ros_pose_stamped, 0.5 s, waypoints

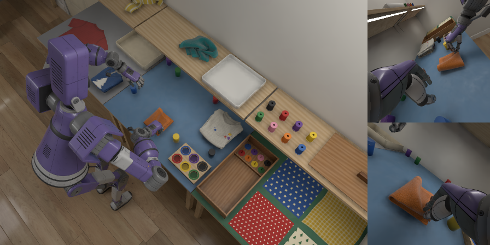R 399 -141 759, 20 2 -98, 98 9 20, 0, tips 15 38 126, 22 52 126, 4 51 126, -13 48 122. L 480 126 865, 8 -8 -99, -42 90 -11, 29, tips 15 -25 124, 21 -69 125, 4 -69 125, -13 -69 122. Base. Camera -50 -808 2353, 33 33 -88, 71 -70 1
right_pose: {position: {x: 0.3990, y: -0.1409, z: 0.7594}, orientation: {x: 0.671, y: 0.734, z: 0.078, w: 0.067}}
right_gripper: {position: 0.0000}
right_thumb: {thumb_x: 0.0147, thumb_y: 0.0381, thumb_z: 0.1256}
right_index: {index_x: 0.0224, index_y: 0.0523, index_z: 0.1263}
right_middle: {middle_x: 0.0039, middle_y: 0.0512, middle_z: 0.1265}
right_ring: {ring_x: -0.0127, ring_y: 0.0477, ring_z: 0.1219}
left_pose: {position: {x: 0.4803, y: 0.1260, z: 0.8649}, orientation: {x: -0.215, y: 0.975, z: -0.049, w: 0.028}}
left_gripper: {position: 0.0293}
left_thumb: {thumb_x: 0.0148, thumb_y: -0.0247, thumb_z: 0.1244}
left_index: {index_x: 0.0211, index_y: -0.0689, index_z: 0.1254}
left_middle: {middle_x: 0.0039, middle_y: -0.0692, middle_z: 0.1253}
left_ring: {ring_x: -0.0127, ring_y: -0.0693, ring_z: 0.1219}
base: {forward: 0.0000, left: 0.0000, turn_left: 0.000}

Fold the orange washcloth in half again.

right_pose: {position: {x: 0.3943, y: -0.1413, z: 0.7673}, orientation: {x: 0.671, y: 0.734, z: 0.078, w: 0.067}}
right_gripper: {position: 0.0248}
right_thumb: {thumb_x: 0.0147, thumb_y: 0.0275, thumb_z: 0.1244}
right_index: {index_x: 0.0214, index_y: 0.0659, index_z: 0.1251}
right_middle: {middle_x: 0.0038, middle_y: 0.0658, middle_z: 0.1256}
right_ring: {ring_x: -0.0128, ring_y: 0.0656, ring_z: 0.1218}
left_gripper: {position: 0.0295}
left_thumb: {thumb_x: 0.0149, thumb_y: -0.0245, thumb_z: 0.1244}
left_index: {index_x: 0.0210, index_y: -0.0688, index_z: 0.1253}
left_ring: {ring_x: -0.0126, ring_y: -0.0691, ring_z: 0.1219}
base: {forward: 0.0001, left: -0.0001, turn_left: 0.000}
